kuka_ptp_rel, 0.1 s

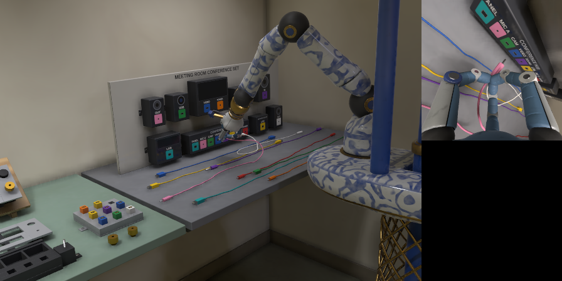R joints -42 38 -28 112 98 -10 1, 620 99 90, 63 -20 -75, 10 -94 33, 0, tips 0 -10 133, 5 2 130, -7 7 134. Torso joints 514. Base. Camera -556 1262 526, 71 -65 -26, -69 -73 -5

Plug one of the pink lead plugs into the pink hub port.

PTP_REL {A1 5.52, A2 0.27, A3 6.27, A4 -1.37, A5 -11.59, A6 -1.94, A7 7.49}
GRIP(1.4)
